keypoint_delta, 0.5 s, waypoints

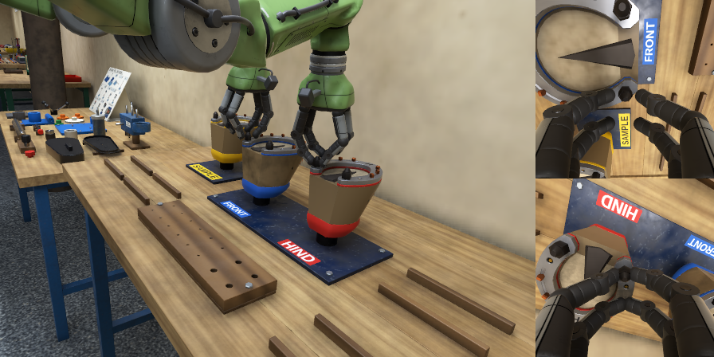R 109 182 659, 5 99 10, -87 0 48, 7, tips 18 -11 146, 18 12 146, -18 5 142, -18 -5 142. L -42 179 828, -7 99 9, -84 -1 -55, 21, tips 18 19 147, 18 -19 147, -18 -19 146, -18 19 146. Base. Camera 346, 2 33 94, 100 -6 0

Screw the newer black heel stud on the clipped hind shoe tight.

R501500497490500468540500481t500518491i500474486m500483490r500517490 L498501498510500480473499501t500499500i500500500m500501500r500500500 B499500500
